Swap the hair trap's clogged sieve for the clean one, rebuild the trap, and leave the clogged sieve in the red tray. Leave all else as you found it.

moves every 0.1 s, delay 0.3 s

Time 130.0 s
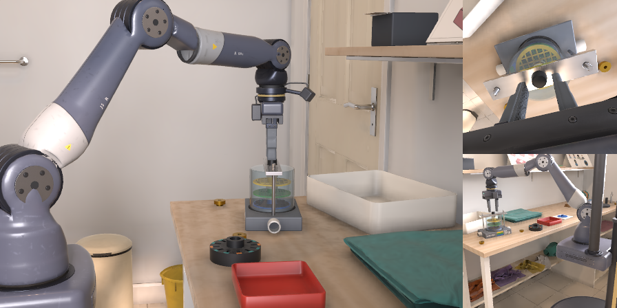C509 R522561601500600500499500400037e458485549

hold
R500499499500500500463
hold
hold
hold
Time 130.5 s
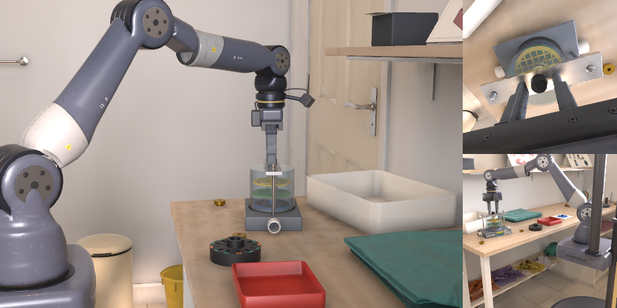C509 R522563601500600500499500400037e458485549

hold
hold
hold
R499491498
R499481498
R499465499500500500500
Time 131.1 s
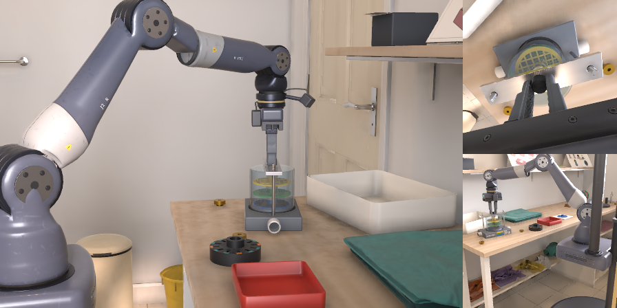C509 R522563601500600500499500400020e458486549

R499452499
R499445499
R499446498
R500445495
R501447489
